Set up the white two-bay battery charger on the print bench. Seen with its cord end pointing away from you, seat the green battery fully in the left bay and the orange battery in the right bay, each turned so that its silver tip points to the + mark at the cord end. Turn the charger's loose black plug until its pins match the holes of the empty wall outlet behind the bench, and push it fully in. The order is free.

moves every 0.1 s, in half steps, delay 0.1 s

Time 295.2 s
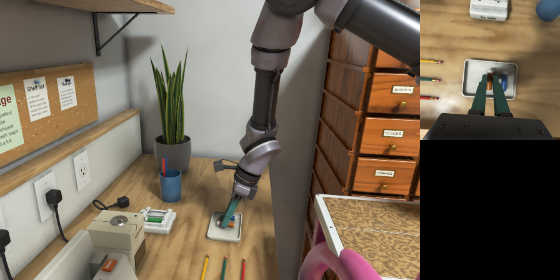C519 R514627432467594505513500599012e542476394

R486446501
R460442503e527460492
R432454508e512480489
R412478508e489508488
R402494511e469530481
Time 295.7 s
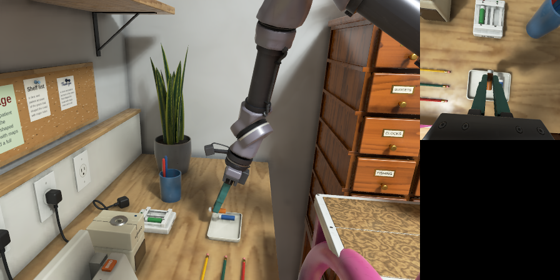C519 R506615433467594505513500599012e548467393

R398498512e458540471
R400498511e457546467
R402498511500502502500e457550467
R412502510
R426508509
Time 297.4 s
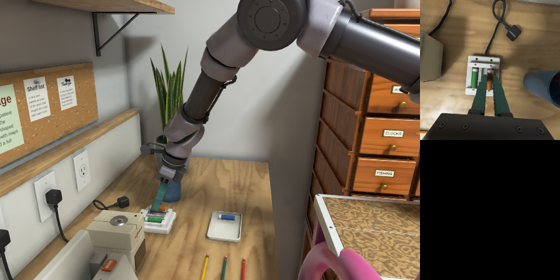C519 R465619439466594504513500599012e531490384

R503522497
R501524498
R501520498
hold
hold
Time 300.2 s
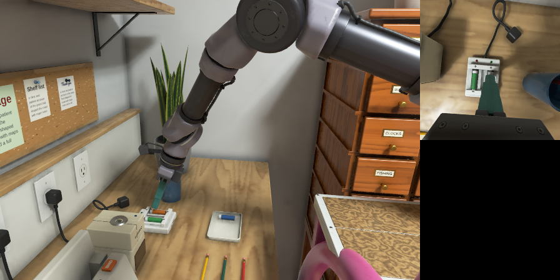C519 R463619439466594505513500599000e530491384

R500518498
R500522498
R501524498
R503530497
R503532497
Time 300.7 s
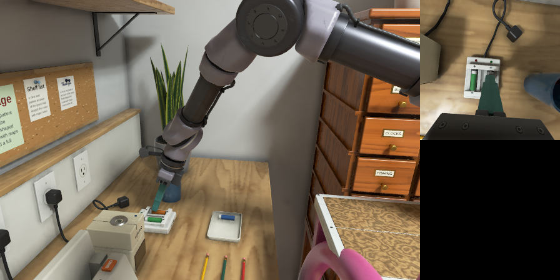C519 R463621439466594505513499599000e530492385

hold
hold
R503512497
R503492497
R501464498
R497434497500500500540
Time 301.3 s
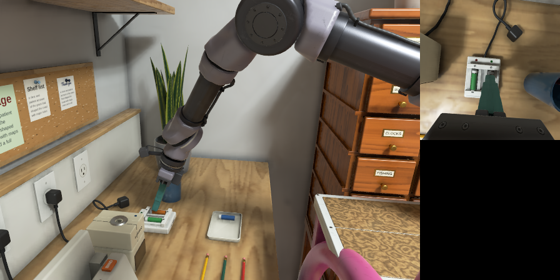C519 R463620439466594505513500599000e530492384

R485412489500500500540
R474402484500500500540
R471406482500500500540
R476420485500500500540
R481440488500500500534
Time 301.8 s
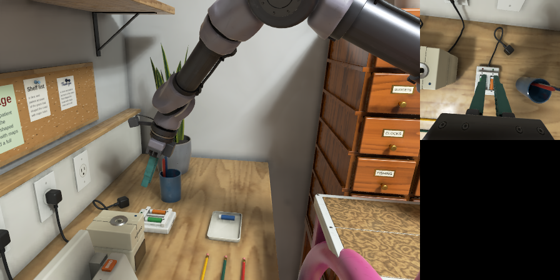C519 R458596437466594505513500599031e533481377

R490464492
R495482497
hold
R501498498
hold
hold
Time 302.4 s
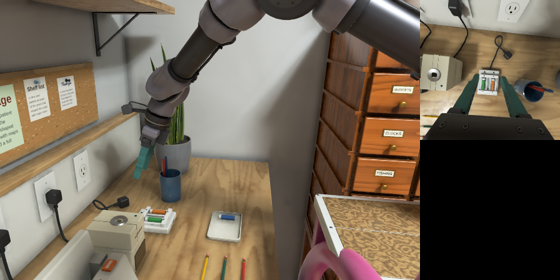C519 R455590435466594505513500599050e535478374

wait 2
R498496499499504502500
R489492498497512505500
R482490500494520510500
R475488500491528512500
R470482503487536515500
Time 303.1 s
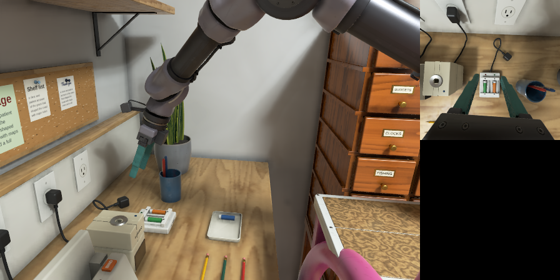C519 R453589435463593505521503598050e534478374

R462478503484544520500e499502494
R459474508479552525500e499502494
R455470511476560528500
R452466515470566530500
R451462518465572533500e500500500
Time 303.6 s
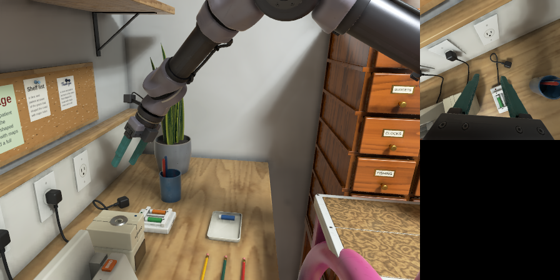C519 R442584438448585510558527577050e534478373

R455458525459576536500e500500498
R457456529454580542500e499500496
R463456535448586543500e500500498
R469456536443590544500e500500498
R479456540440592549500e500500498
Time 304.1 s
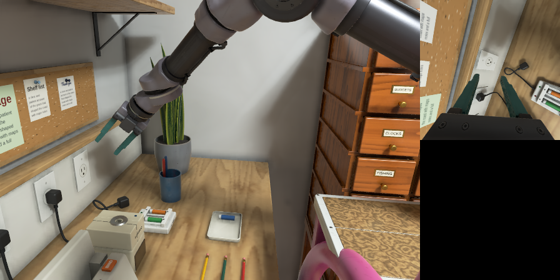C519 R430573445432570524572569503050e534479373

R487460542434592552500e500500498
R496466544430594553500e498502499
R504472544427596556500e497504497
R513480538425596559500e497504495
R520490532424596561500
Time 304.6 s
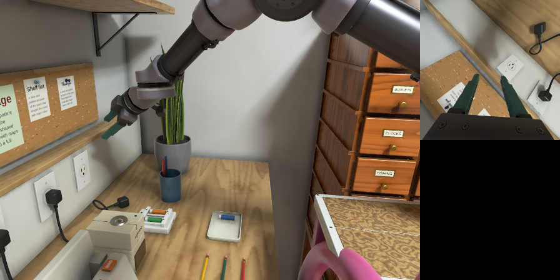C519 R427564457432557546496560420050e534479373

R525500527422596561500
R531510526424596561500
R531518528427594558500e494512510
R530528524433592555500e494518518
R530532524437592554500e492522520
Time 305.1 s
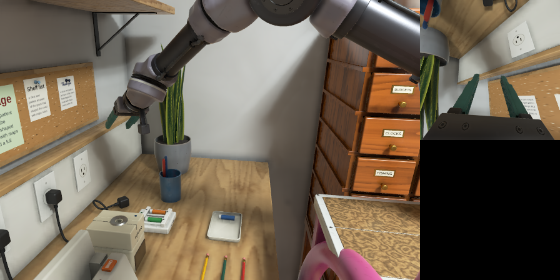C519 R433566465448561560416476452050e533481373

R527536508436592552500e492522518
R527538500440590549500e492522518
R522540491443586544500e494522518
R518538481444584542500e494520518
R514536474448580539500e496520517
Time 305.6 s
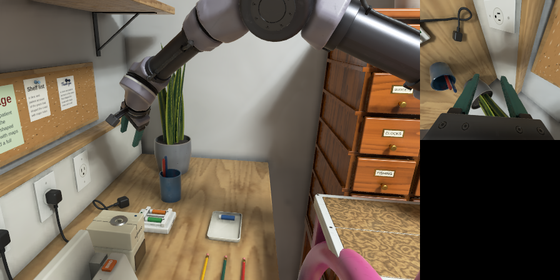C519 R440577468468576557440437549050e531486378

R509532469451576534500e496518517
R506530466454570529500e496518517
R504526464456564525500e497516515
R500520465459558520500e497516515
R498516466465552516500e497514513
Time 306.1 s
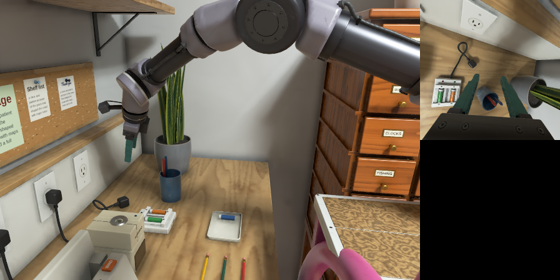C519 R442586460476589538510463592050e530491382

R498514466468546514500
R497510468472540511500
R496506476477532507500
R497502480483524506500
R498500484487518505500
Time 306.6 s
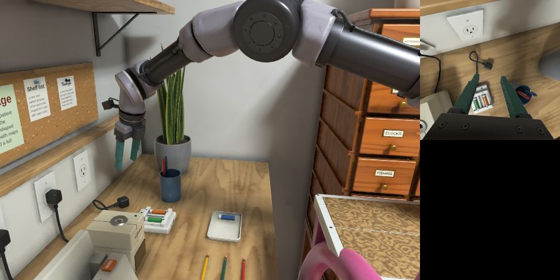C519 R441590452477595521551493585050e529495385

R502500489492512502500
hold
R501496498
hold
hold
R497524505500500502495
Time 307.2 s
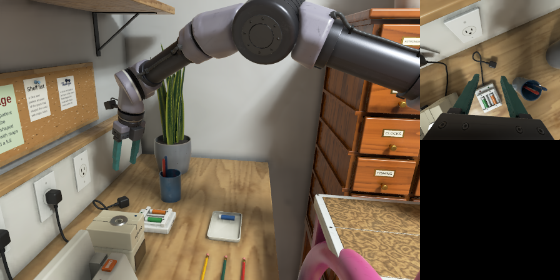C519 R440591449477596517560500580050e529495385

R491552514
R489578521500502500500
R485590524500504500500
R485588522
R488574519500502502500
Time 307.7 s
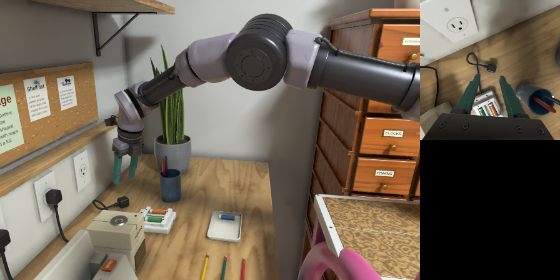C519 R437607454477596518561500579045e526510391

R488556511
R492544508
R493532504
R496524501
R498510500
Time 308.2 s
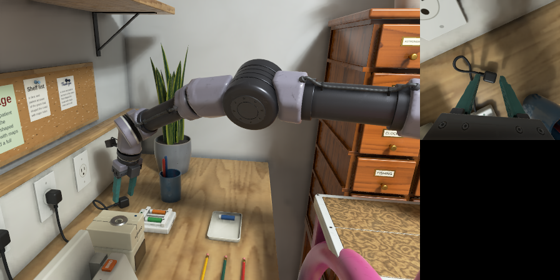C519 R434623457477596518562500579045e526529396

R502502500
hold
hold
hold
R501496498500500500497
hold
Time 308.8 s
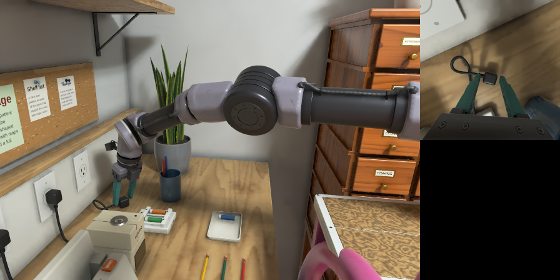C519 R434625458477596518562500579045e526531397

hold
R502496500500500500497
hold
R502498500500500500497
hold
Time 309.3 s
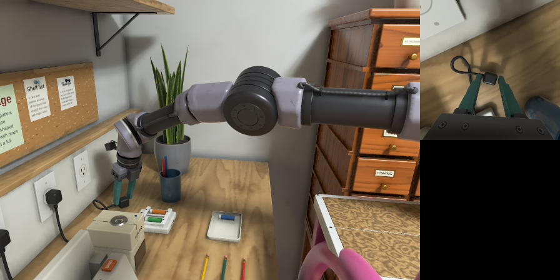C519 R434625458477596518562500579039e526531397

R501496498500500500497
hold
hold
R502496500500500502497
hold
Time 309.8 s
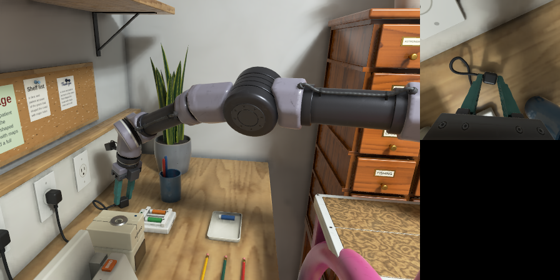C519 R434625458477596518562500579034e526531397

hold
R501498498
hold
hold
hold
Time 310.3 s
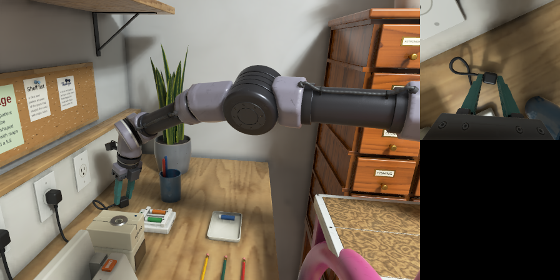C519 R434625458476596518562501579033e526530397

R516498496496500493500
R531500493490500486500
R545502491485500481500
R555504487482500477500
R555506487482500477500
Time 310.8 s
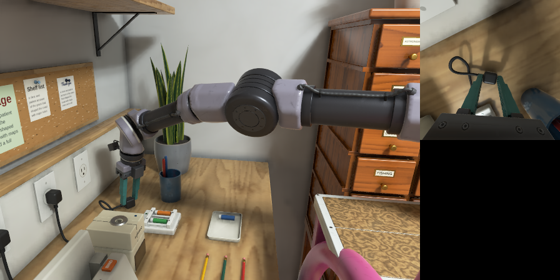C519 R441624456487599510562500579033e527532399

R547506491485500481500
R537504493491500488500
R527504494
R517504494499500496497
R507504496500500498496
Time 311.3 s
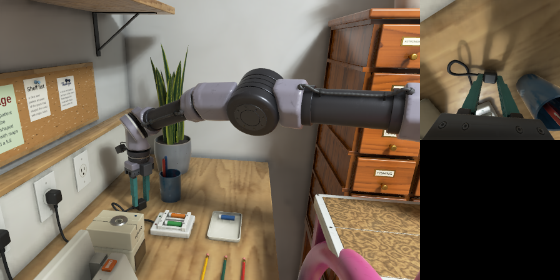C519 R450625455497600501562501579032e528532402

R503504497500498498508
hold
R503504497
hold
hold
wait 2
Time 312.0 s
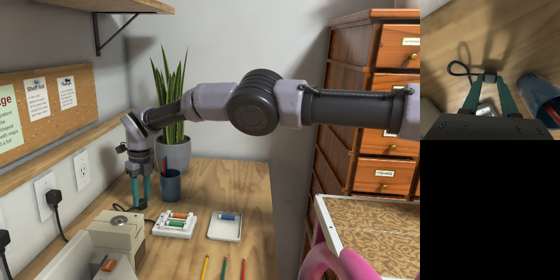C519 R450625455498600501561501579032e528533402

R503504497500500500490
hold
hold
hold
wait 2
R491480498505496505500
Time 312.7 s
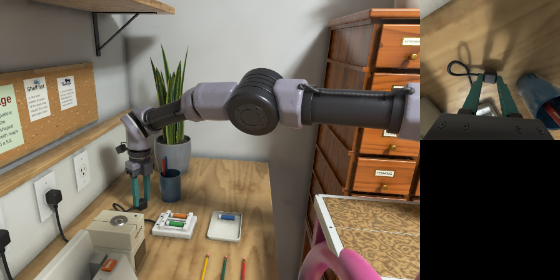C519 R450625455498600500561501579031e528532402

R477454499513490511500
R462428497522482524500
R455424494528474532500
R452428489540468538500e500382428
R452442489548466540500e504402431
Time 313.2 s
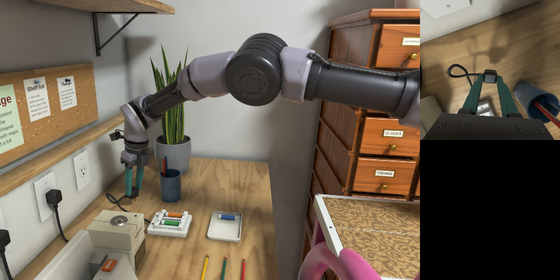C519 R443613454481597514550498586031e527512393

R452446487553468541500
R452448489557470540500
R449448485560470537500
R452450487562472535500e498496484
R455456492563472530500e491518490
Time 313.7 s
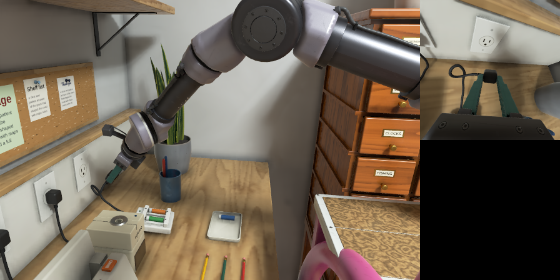C519 R429599451442568545529466589031e528494380

R462466497561470525500
R473478498559460515500
R488490501554452504500e499532541
R493496504554450502500e500536545
R495500505556450503500e498548544
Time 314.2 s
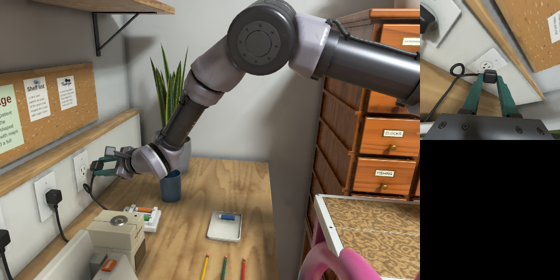C519 R420592451417530547510425566031e526501383

R495502505559454507500
R495502505561458508500
R495500505556464510500
R497500505546472512500e501562529
R499498502531480511500
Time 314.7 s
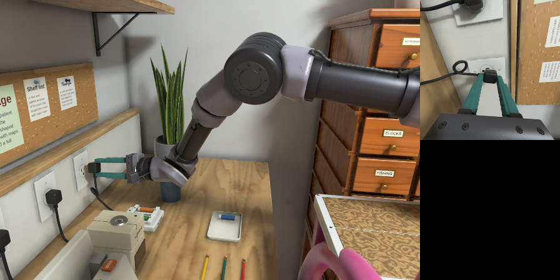C519 R418594452402508520495402518031e526516393

R498498500520488508500
hold
hold
hold
R501496498502500500500
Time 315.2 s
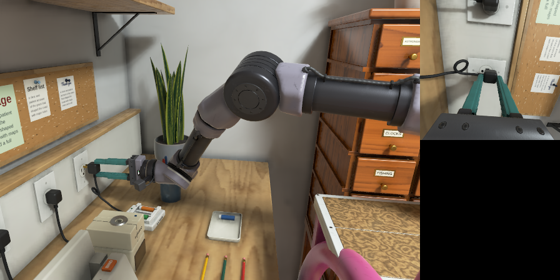C519 R418594453401501510499400501031e526523396

hold
hold
R502496500
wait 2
R500508500500504502500
R496518501500508502500
R490514500
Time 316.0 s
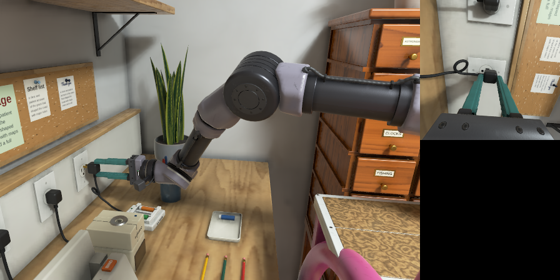C519 R418595453401501511499400500031e526524396

R484502500500502500500
R480498501
R477496499
R480494501e497520495
R480496501
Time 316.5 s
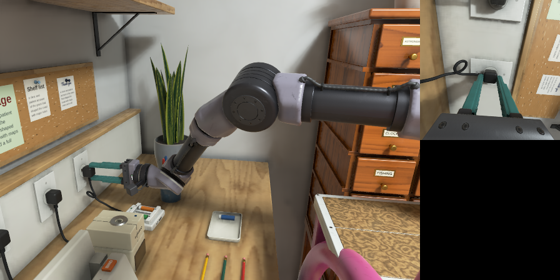C519 R413597454401501514499400500031e526529396

R472496503
R468496503
hold
hold
R484496500
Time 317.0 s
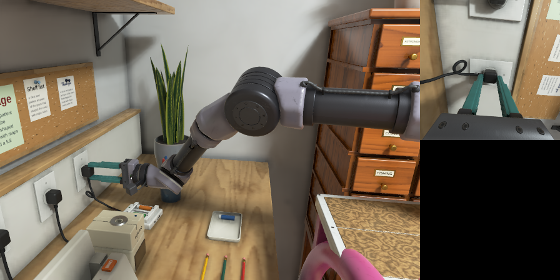C519 R412597454401500513500400500031e526531396

R498496499
R503496497
R505496497
hold
hold
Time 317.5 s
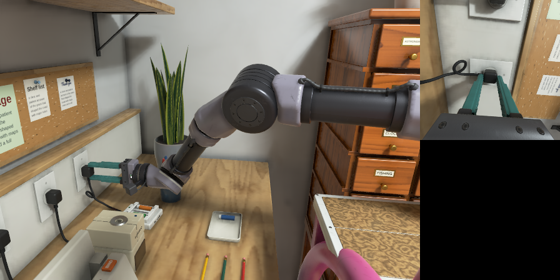C519 R412597454401500513500400501031e526529396

R508496498500502500512
R505496497
hold
hold
hold
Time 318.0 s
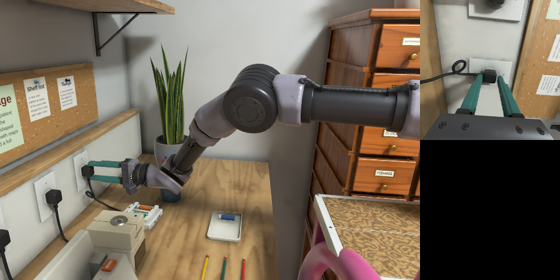C519 R413597454401500513500400500043e526529396

hold
R506498499
R522496497
R538490495e499468494
R550468492e502442491
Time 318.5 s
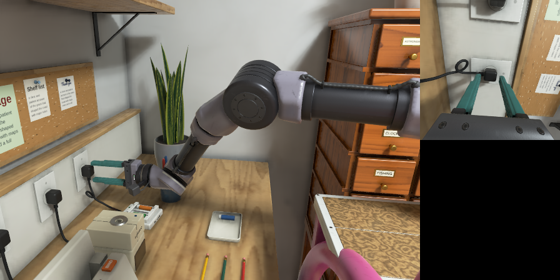C519 R416597453401501514500400501043e526527396

R555448491e507422494
R552436492e511418495
R541442492e511430493
R527456494
R518472496
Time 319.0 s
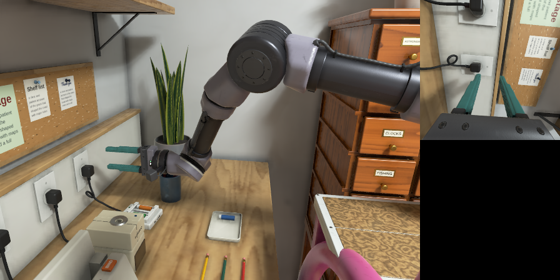C519 R428584452401501514500400501043e528509394

R510484498
hold
hold
hold
hold
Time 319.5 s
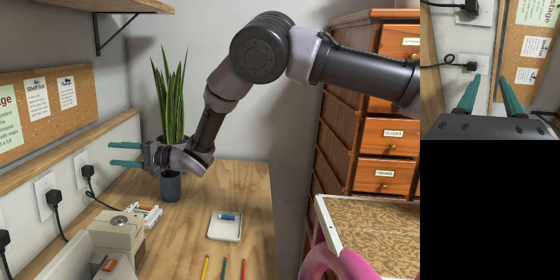C519 R430582451401501514500400501043e529505394

hold
hold
hold
hold
hold
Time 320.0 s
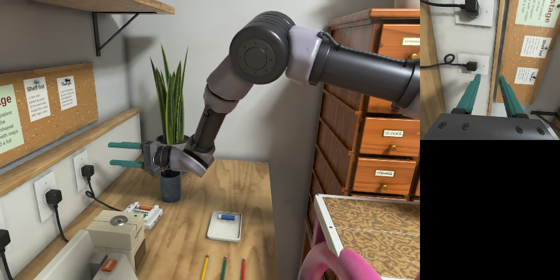C519 R430582451401500514500400501043e529505394

done
